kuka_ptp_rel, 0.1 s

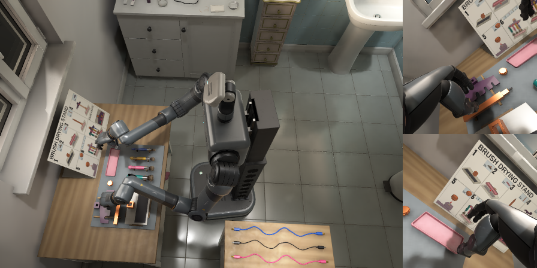R joints 29 12 -28 89 -1 -80 45, 649 -106 127, 0 1 -100, 99 -15 0, 68, tips 17 5 124, 27 89 125, 6 89 125, -13 40 67. L joints 18 18 -15 102 14 -78 15, 615 196 132, 0 1 -100, -99 15 1, 30, tips 17 -23 123, 26 -70 124, 6 -70 124, -13 -40 67. Torso joints 677. Base. Camera 204 591 1597, -4 -44 -90, -99 10 -1

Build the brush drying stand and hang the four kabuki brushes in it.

R: PTP_REL {A1 -0.15, A2 0.03, A3 -0.03, A4 0.11, A5 -0.05, A6 0.03, A7 0.02}
R: GRIP(67.8)
L: PTP_REL {A1 -0.16, A2 0.00, A3 0.07, A4 -0.05, A5 0.00, A6 0.18, A7 -0.12}
SET_torso({t1 -8.4})
